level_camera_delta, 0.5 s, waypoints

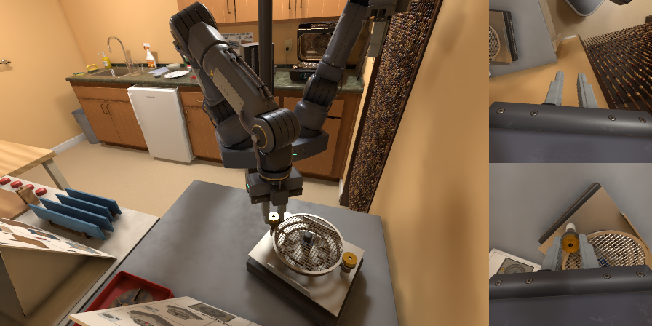R 44 403 368, 0 100 -1, 98 0 20, 24. L 316 97 609, 1 100 0, 63 0 77, 20. Base. Camera 539, -3 56 83, 100 6 0

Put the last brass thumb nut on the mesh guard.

R500501501500629499476 L500500500 B500500500
